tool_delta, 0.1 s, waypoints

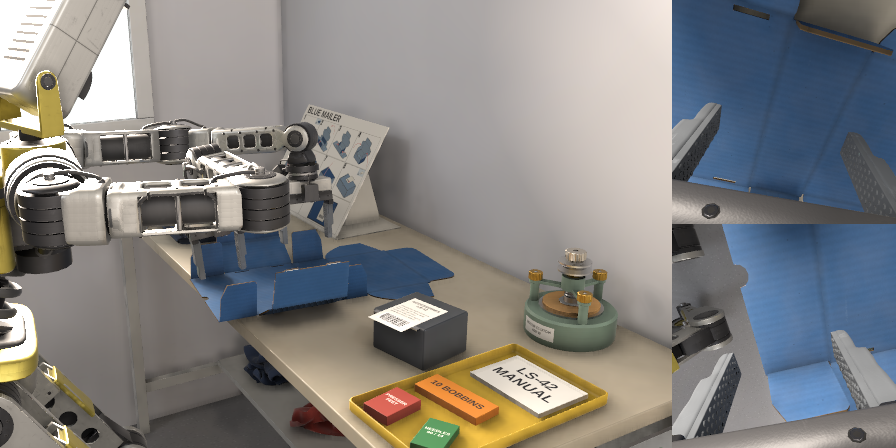R -222 527 1373, 8 100 3, 90 -9 42, 70. L -66 524 1556, 5 99 -12, 90 1 43, 92. Base. Camera 612, 0 31 95, 100 0 0

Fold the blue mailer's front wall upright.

R513494554500501503500 L502503556499501496501 B500500500
